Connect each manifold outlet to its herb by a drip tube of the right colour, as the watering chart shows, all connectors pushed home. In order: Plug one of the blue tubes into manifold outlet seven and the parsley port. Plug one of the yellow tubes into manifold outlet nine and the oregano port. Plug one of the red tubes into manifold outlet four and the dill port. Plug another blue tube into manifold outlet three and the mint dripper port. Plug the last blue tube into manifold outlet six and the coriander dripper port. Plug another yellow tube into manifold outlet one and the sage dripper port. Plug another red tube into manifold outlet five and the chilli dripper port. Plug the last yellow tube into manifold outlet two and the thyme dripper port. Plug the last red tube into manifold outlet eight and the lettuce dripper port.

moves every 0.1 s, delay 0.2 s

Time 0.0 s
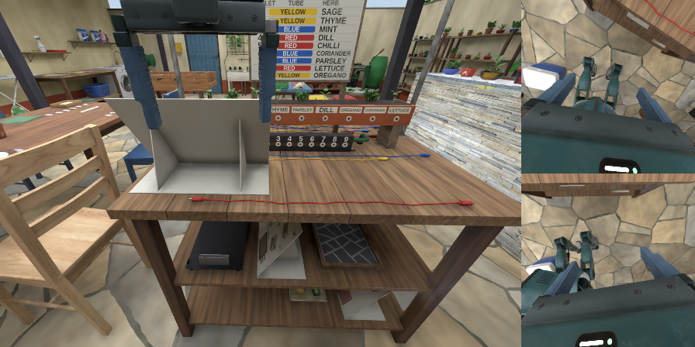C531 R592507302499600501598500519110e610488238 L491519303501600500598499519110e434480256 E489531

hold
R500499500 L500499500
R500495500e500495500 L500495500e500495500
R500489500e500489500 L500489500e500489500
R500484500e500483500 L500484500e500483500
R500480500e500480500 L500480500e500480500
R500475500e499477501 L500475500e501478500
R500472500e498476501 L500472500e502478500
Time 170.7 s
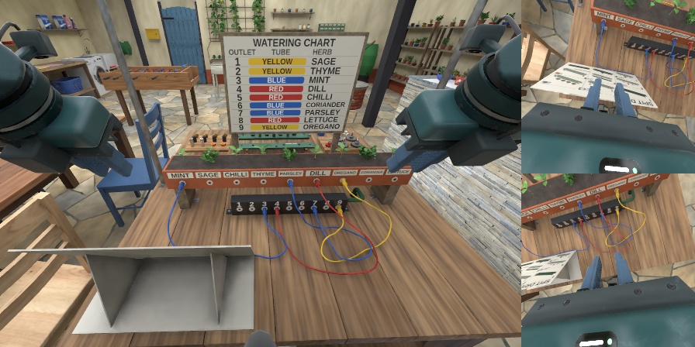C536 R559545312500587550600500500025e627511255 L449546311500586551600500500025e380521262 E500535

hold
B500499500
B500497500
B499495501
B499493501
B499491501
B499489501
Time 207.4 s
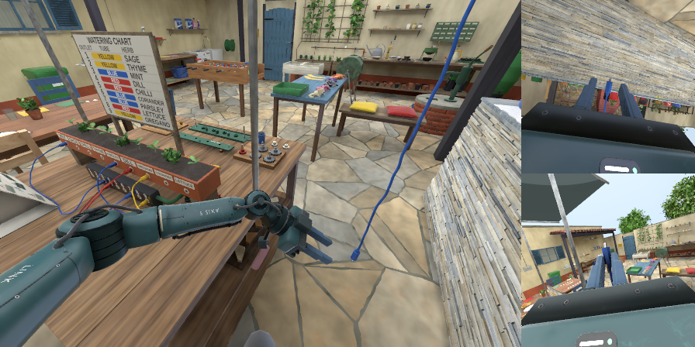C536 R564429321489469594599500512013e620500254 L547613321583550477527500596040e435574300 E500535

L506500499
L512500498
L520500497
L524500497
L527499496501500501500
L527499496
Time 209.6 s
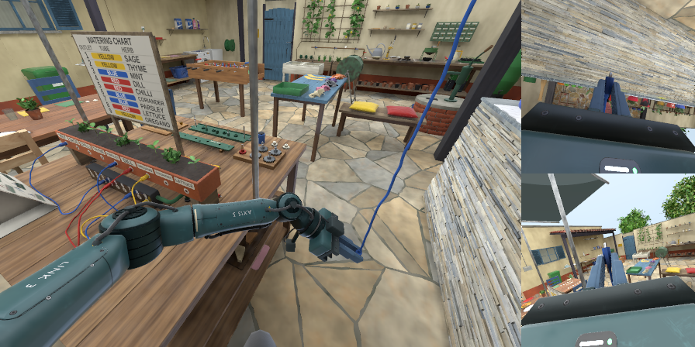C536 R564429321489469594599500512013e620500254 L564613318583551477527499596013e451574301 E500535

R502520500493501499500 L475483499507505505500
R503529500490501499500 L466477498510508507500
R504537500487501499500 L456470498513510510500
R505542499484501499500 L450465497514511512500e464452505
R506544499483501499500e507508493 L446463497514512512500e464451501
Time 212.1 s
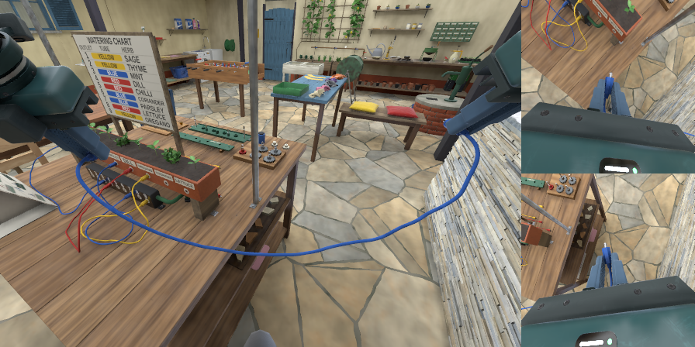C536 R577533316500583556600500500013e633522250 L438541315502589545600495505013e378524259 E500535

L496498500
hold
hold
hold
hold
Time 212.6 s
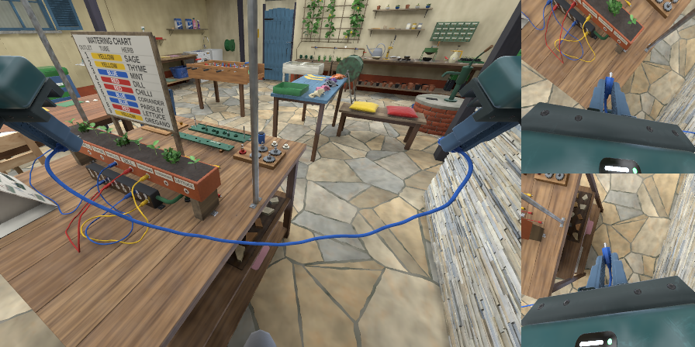C536 R577538315500587550600500499013e633524250 L432538315500587550600500500013e375526255 E500535

B495502501
B486505504
B473510507
B461514510
B451518513
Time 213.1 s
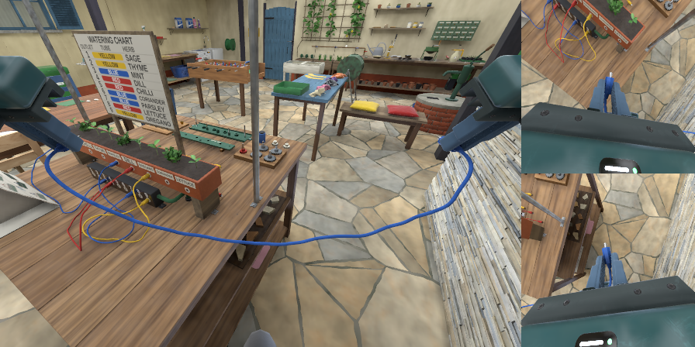C536 R577538315500587550600500499013e633523249 L432538315500587550600500500013e375526254 E500535

B444520515
B439521516
B437522516
B439522516
B443520515
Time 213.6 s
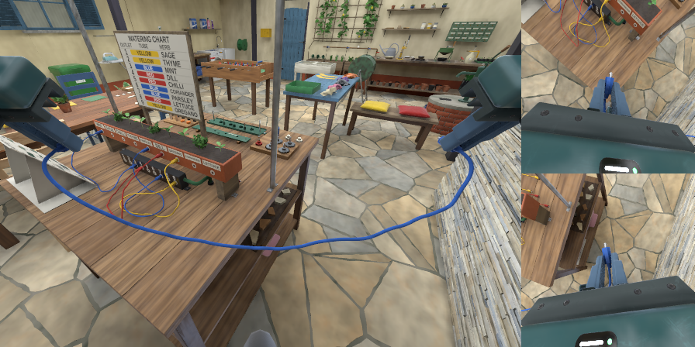C536 R577538315500587550600500499013e633523250 L432538315500587550600500500013e376526254 E500535

B449518513
B458515511
B468512508
B480507506
hold
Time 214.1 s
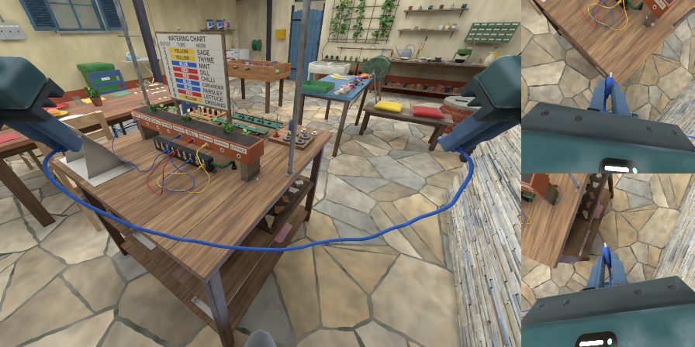C536 R577538315500587550600500499013e633524251 L432538315500586550600500500013e376526255 E500535

B500501500
B503503498
L500500501 B503507497
B503510496
B504512495
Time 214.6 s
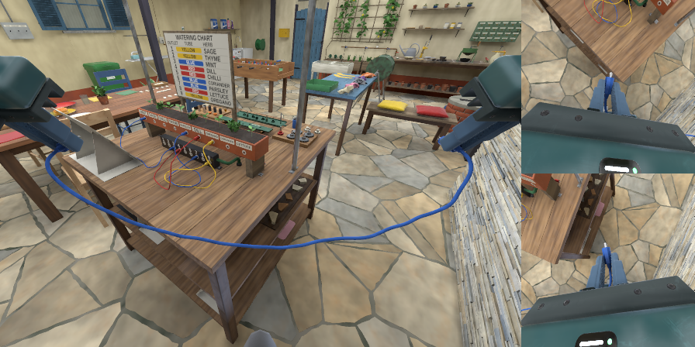C536 R577538315500587550600500499013e633524250 L432538315500587550600500500013e375526254 E500535

B506514494
B507517493
B508519492
B508522491
B510524490
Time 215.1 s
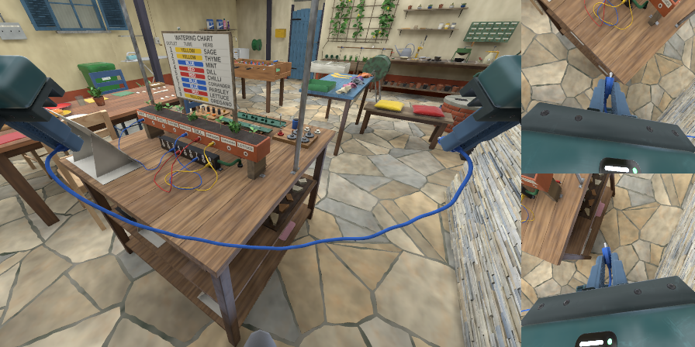C536 R577538315500587550600500499013e633524250 L432538315500587550600500500013e375526255 E500535

B511526489
B512527488
B512529487
B513531486
B514533486
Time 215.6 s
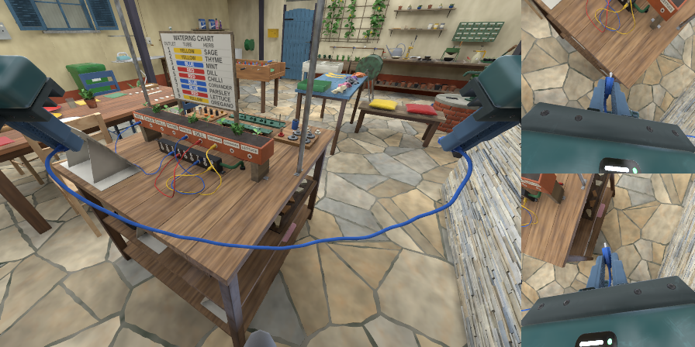C536 R577538315500587550600500499013e633524250 L432538315500587550600500500013e376526255 E500535

B515535485
B515536485
B516538484
B517539484
B517539483
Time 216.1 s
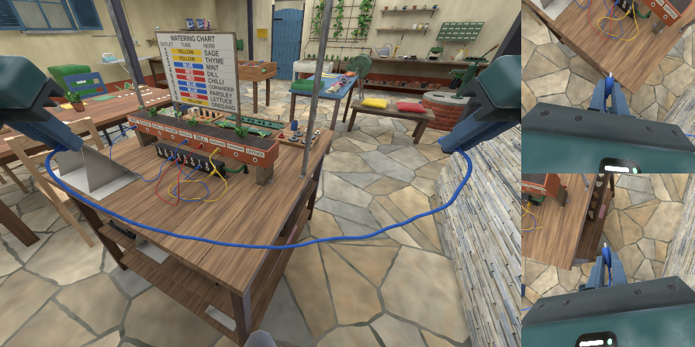C536 R577538315500587550600500499013e633524250 L432538315500587550600500500013e376526255 E500535

B517540483
B517540482
B518541482
B518541482
B518542482
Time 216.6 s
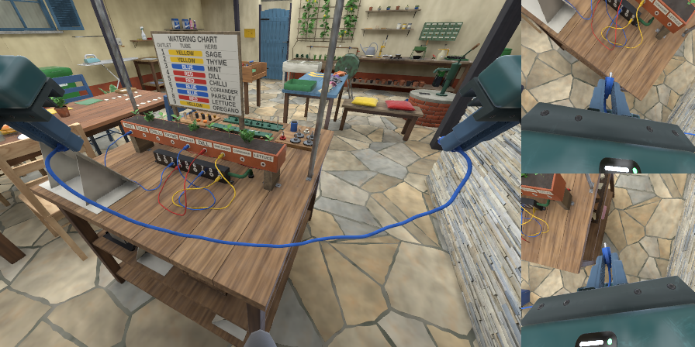C536 R577538315500587550600500499013e633524250 L432538315500587550600500500013e375526255 E500535

B518542482
B518542482
B517541483
B517540483
B517540483
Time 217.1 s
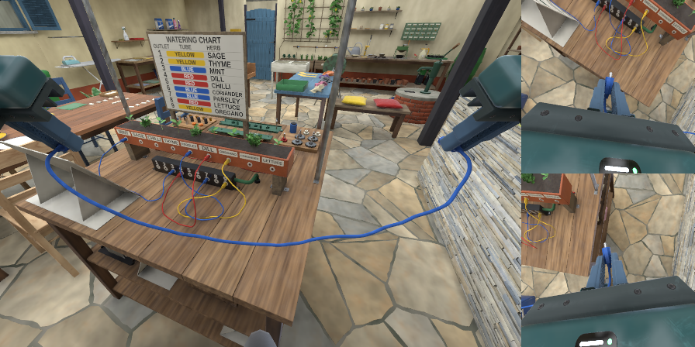C536 R577538315500587550600500499013e633524250 L432538315500587550600500500013e376526255 E500535

L500500500 B517539483
B516538484
B516537484
B515536485
B515534485
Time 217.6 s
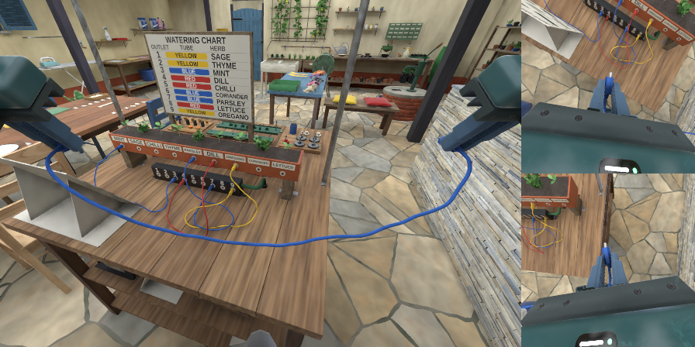C536 R577538315500587550600500499013e633524250 L432538315500587550600500500013e376526255 E500535

B514532486
B513531487
B512529488
B511527488
B511525489
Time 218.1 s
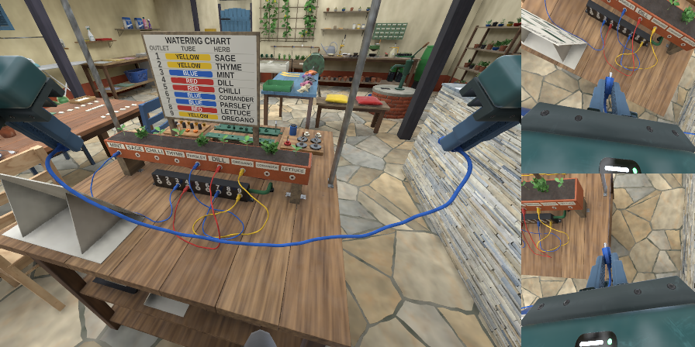C536 R577538315500587550600500499013e633524250 L432538315500587550600500500013e376526255 E500535

B510523490
B509521491
B507518492
B506516493
B506513494
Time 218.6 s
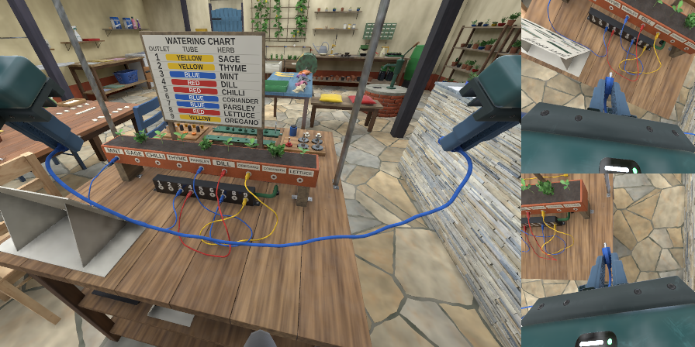C536 R577538315500587550600500499013e633524250 L432538315500587550600500500013e376526255 E500535

B505511496
B504508497
B502506498
hold
hold
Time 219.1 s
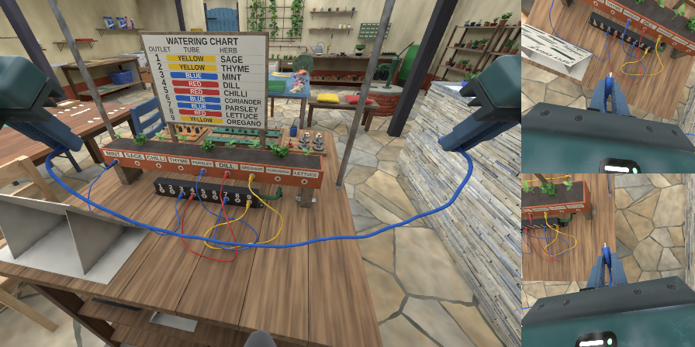C536 R577538315500587550600500499013e633523250 L432538315500587550600500500013e376526255 E500535

hold
hold
hold
hold
hold
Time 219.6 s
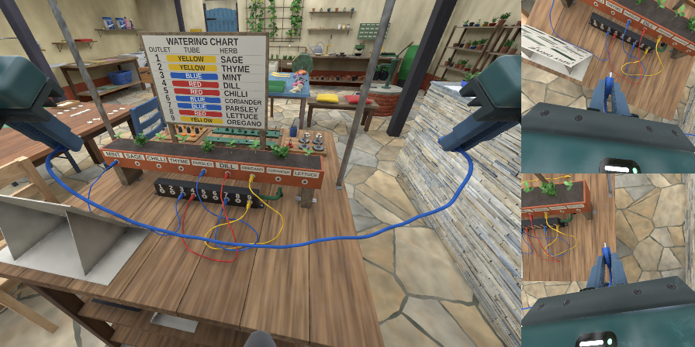C536 R577538315500587550600500499013e633524250 L432538315500587550600500500013e375526255 E500535

hold
R500501504 L502501507
R499502510500501500500 L503502516500501500500
R499504518500503500500 L506504529500503500500
R498505525500504500500 L509505540500504500500
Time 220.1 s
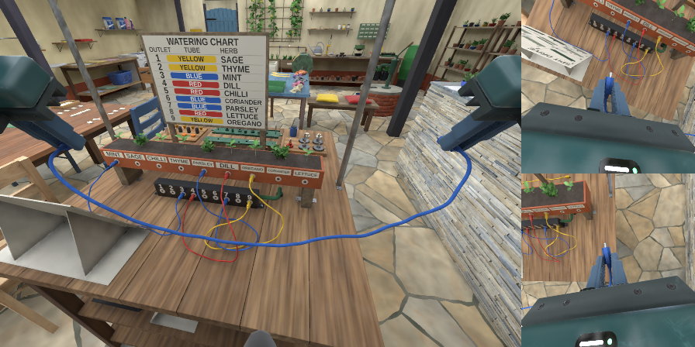C536 R577538316500587550600500499013e633524251 L433538317500587550600500500013e376526256 E500535

R497506531500504500500 L511507551500504500500
R497507536500504500500 L513508558500505500500
R497508538501505500500 L514508561500506500500e523494534
R497508538501505500500 L514508561501505500500e525494533
R497508537501505500500 L513508561501505500500e528495533
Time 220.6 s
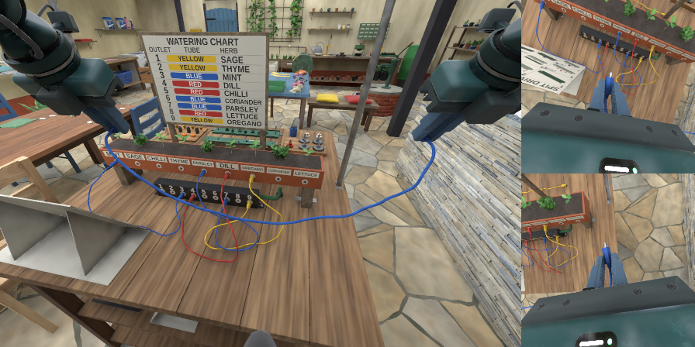C536 R576541331504587549600500492013e629521259 L438541341504587549600500493013e383524268 E500535

R496508537501505500500 L513509560501505500500
R491512535500504500500e482493523 L513513553501505500500
R485516532500503499500 L512519542501504500500
R476522527501502499500 L510527527501503500500
R467529522501502500500 L508533514
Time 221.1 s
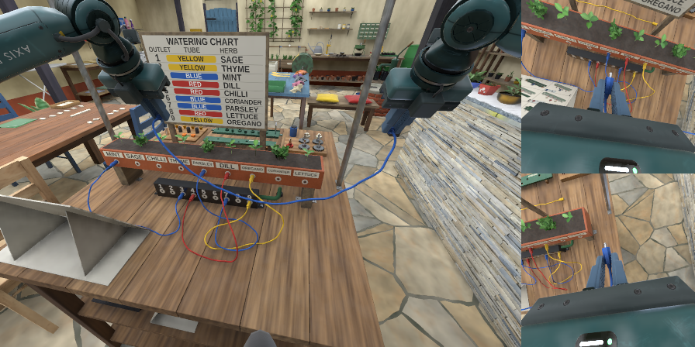C536 R573546350508587549599500483013e621518271 L445547370508587548599500484013e397522285 E500535

R460535519 L507540503
R456539517e471505529 L507545496
R454540516 L507547492500501500500
R453539516 L507546492
R454539516 L507546492
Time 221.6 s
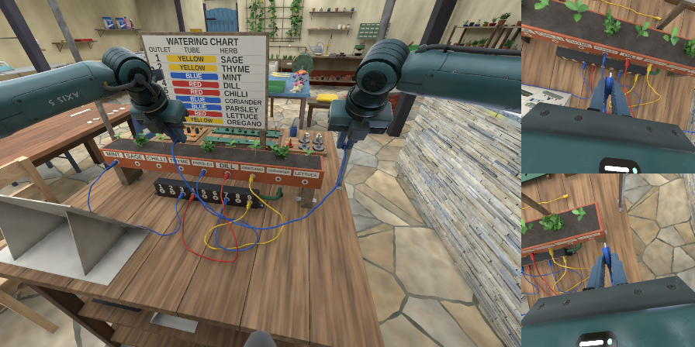C536 R554563362510587549598500481013e608519285 L449566375509587549598500482013e400530290 E500535

R454540517 L507547492
R454540517e458516523 L506547492
R455539516e456517520 L506546493
R461536516e459518516 L506545496
R468534515 L507544500
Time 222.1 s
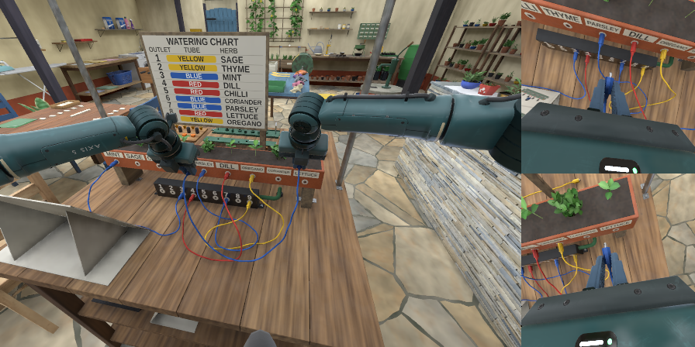C536 R530584371510587549598500481013e588526300 L453591371509587549598500482013e397540289 E500535

R479530514 L506543507
R488526513 L505542512
R496522513 L505540517
R500521511 L505539520
R502520511 L504539522
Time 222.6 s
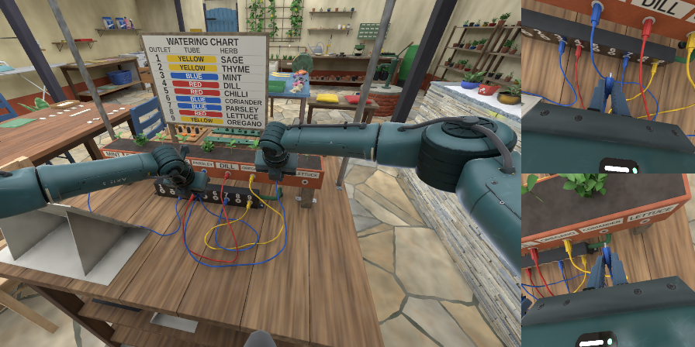C536 R518600378510587549598500481013e571537306 L456614374509587549598500482013e401550292 E500535

R503519511 L504538521
R502518510 L503534519
R502515509 L503529516
R501511506 L502521512
R501507504 L501514507
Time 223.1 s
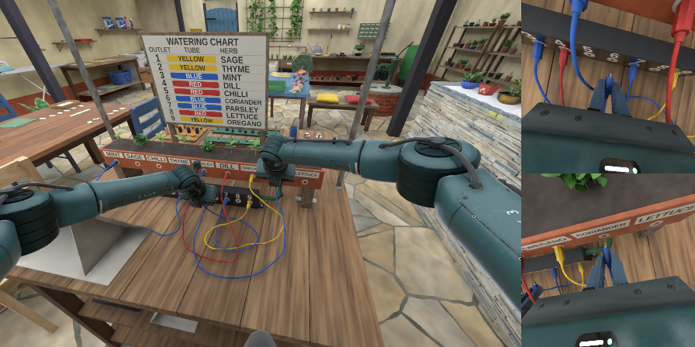C536 R519610384510587549598500481013e567544307 L458633385509587548598500482013e413561298 E500535

L500506504
hold
hold
hold
R500500500
hold
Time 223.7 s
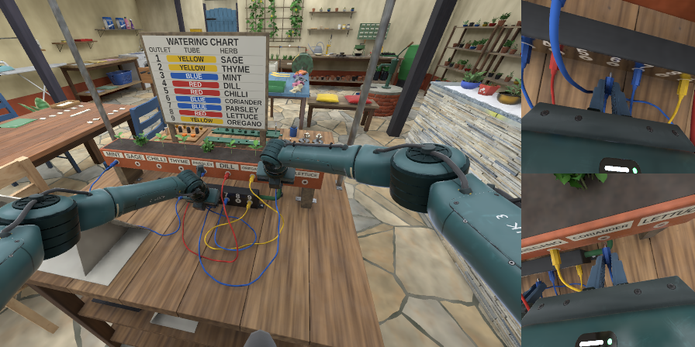C536 R519613385509586549598500481013e565547307 L458638388509587549598500482013e419565299 E500535

hold
L501501503
L502502507499500499500
L503502508
L502500508
L501499507
L501499507
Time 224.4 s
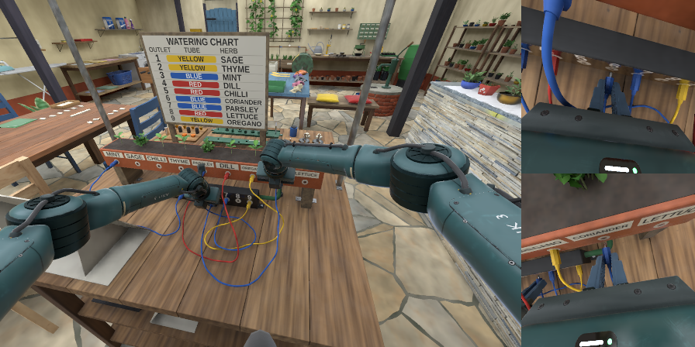C536 R519613385510586549598500481013e565547307 L459638390510587548598499482013e422566300 E500535

L501501508
L502501511
L502501514
L503501517
L503501519
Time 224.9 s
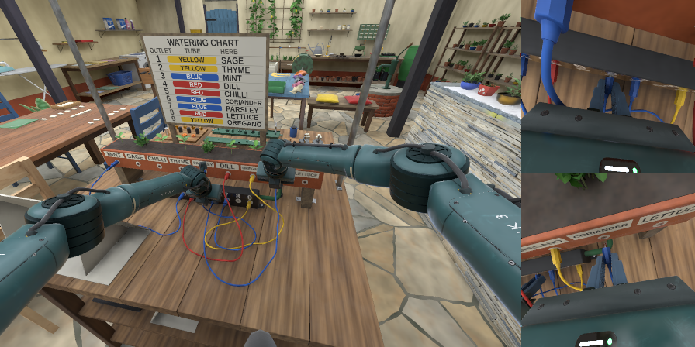C535 R519613386510586550598500481013e565547308 L460638394510588547598499482013e427566302 E500535

L503501522
L503501522
hold
L500505504499500500500 B500500500
hold
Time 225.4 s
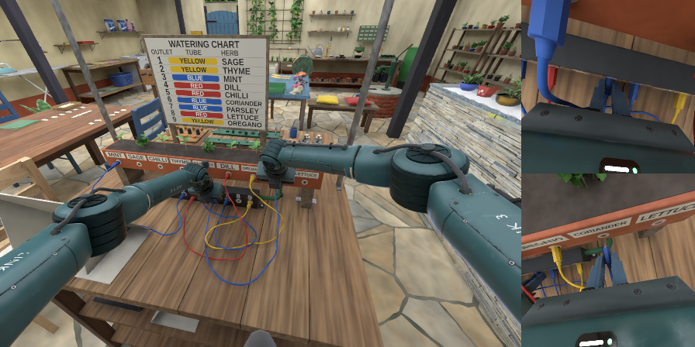C535 R519612386510586550598500481013e565547309 L460639396509590543598499482013e435568305 E500535

hold
hold
hold
hold
L500502502
